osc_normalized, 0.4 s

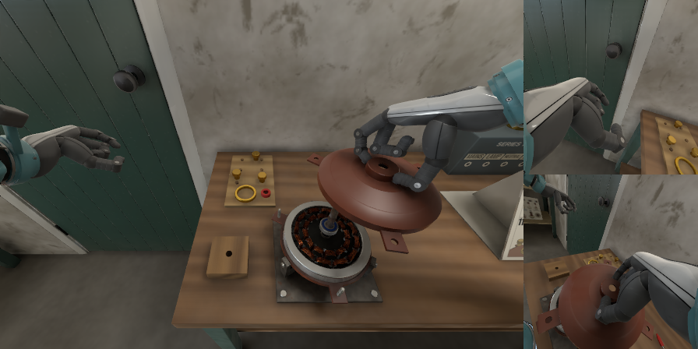R 445 -170 216, -17 29 -94, 85 52 0, 23, tips 17 21 107, 17 72 108, 7 45 63. L 554 277 170, 43 -63 -64, -82 -57 0, 28, tips 16 -17 106, 16 -76 108, 6 -43 74. Base. Head 0 43. Camera 231 0 415, 73 0 -68, 0 -100 0

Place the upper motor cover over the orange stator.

[-0.085, 0.281, -0.201, 0.010, 0.000, 0.193, 0.85, 0.000, 0.000, 0.000, 0.000, 0.000, 0.000, 0.000, 0.000, 0.000, 0.000, 0.000, 0.000, 0.000, 0.000, 0.000, 0.42, 0.000, 0.000, 0.000, 0.000, 0.000, 0.000, 0.000, 0.000, 0.000, 0.000, 0.000, 0.000, 0.000, 0.000]
